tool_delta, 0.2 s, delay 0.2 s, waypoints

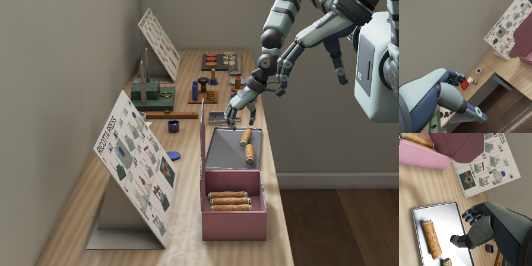R 117 660 1644, 4 99 15, -94 9 -32, 44, tips 13 11 104, 17 68 106, 4 68 105, -10 68 102. L 182 290 916, 0 100 0, 100 0 -3, 81, tips 13 10 103, 18 -89 104, 3 -89 105, -11 -90 102. Base. Camera 1638, -1 39 92, 100 2 0

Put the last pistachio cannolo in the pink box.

R420463523499501534501t500500500i500500500m500500500r500500500 L500500500500500500500 B500501500
